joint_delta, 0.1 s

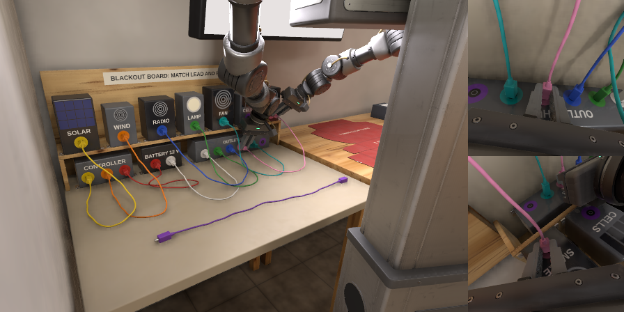R joints 61 6 -96 45 -18 4 110, 693 19 155, 42 61 -67, -36 79 50, 14. L joints 38 -2 -47 39 -2 -67 65, 632 156 41, 30 30 -90, -40 90 17, 14. Torso joints 916. Base. Camera -432 358 437, 92 -14 -38, -14 -99 2

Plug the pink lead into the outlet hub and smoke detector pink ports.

R497494501485506507498511 L504497494489505504500511 B500500500
